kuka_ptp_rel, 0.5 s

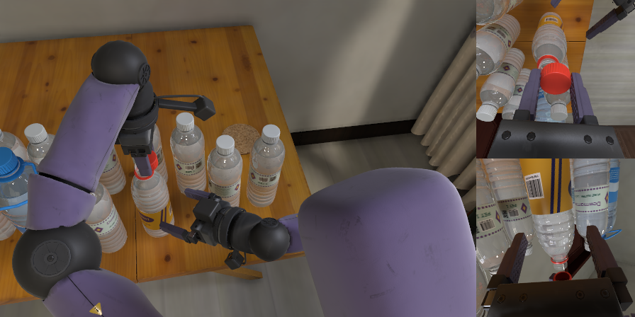R joints 83 7 -85 108 11 -53 66, 397 191 839, 58 76 -31, -79 61 1, 68. L joints 137 43 -103 71 111 -109 112, 432 230 955, -1 -1 -100, -99 11 1, 33. Torso joints 174. Camera 65 165 1431, 58 -13 -80, -17 -98 4

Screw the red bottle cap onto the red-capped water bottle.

R: PTP_REL {A1 -1.15, A2 -2.69, A3 -0.05, A4 -3.57, A5 -2.27, A6 -0.55, A7 0.64}
L: PTP_REL {A1 -0.74, A2 -0.97, A3 -0.39, A4 -4.37, A5 -1.03, A6 -0.24, A7 -0.97}
L: GRIP(22.8)
